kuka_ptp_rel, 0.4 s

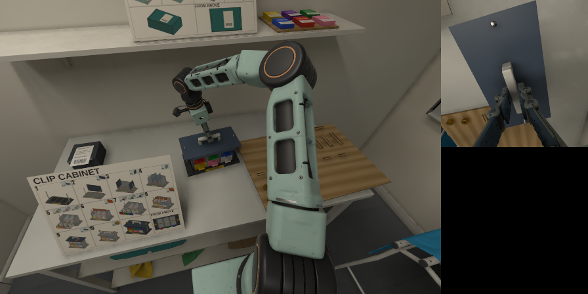R joints 22 57 55 85 -61 73 -50, 598 42 159, 3 -24 -97, 99 12 1, 15. Torso joints 425. Base. Head -12 47. Camera -2 118 740, 66 -14 -73, -21 -98 0

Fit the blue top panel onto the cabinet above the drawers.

PTP_REL {A1 -0.07, A2 0.11, A3 -0.10, A4 -0.06, A5 -0.04, A6 -0.03, A7 -0.02}
GRIP(28.9)
